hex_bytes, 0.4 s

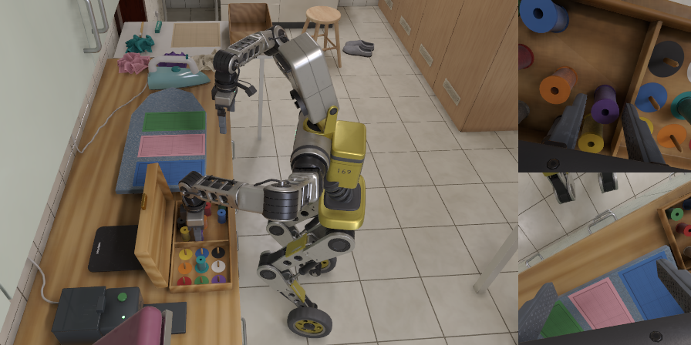R -81 868 1128, 0 100 0, -18 0 -98, 110. L -163 1081 831, 0 100 0, 8 0 -100, 40. Base. Camera 1128, 2 70 71, 100 -3 0

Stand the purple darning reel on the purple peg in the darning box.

800800800800800800000800800800800800800CDC800800800
